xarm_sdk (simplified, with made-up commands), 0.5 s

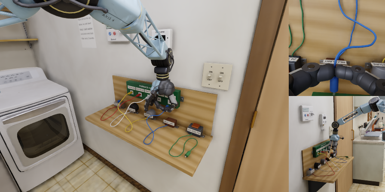R 832 309 135, 6 5 -100, -70 71 -1, 0, tips 0 -15 158, 30 94 176, 0 6 161, -30 101 174. Camera 642 -366 504, 12 92 -38, 99 -15 -4
arm.set_servo_cartesian([832.1, 308.7, 135.0, -179.7, 4.2, -135.4])
arm.set_gripper_position(0)
arm.move_thumb(0.0, -15.0, 158.4)
arm.move_index(30.3, 94.1, 175.9)
arm.move_middle(0.0, 6.0, 161.0)
arm.move_ring(-30.3, 101.1, 173.9)

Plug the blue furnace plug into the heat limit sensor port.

arm.set_servo_cartesian([837.1, 316.7, 138.4, -180.0, 4.3, -135.4])
arm.move_thumb(0.0, -10.9, 156.2)
arm.move_index(30.3, 94.2, 175.7)
arm.move_middle(0.0, -1.0, 156.9)
arm.move_ring(-30.3, 96.5, 175.0)
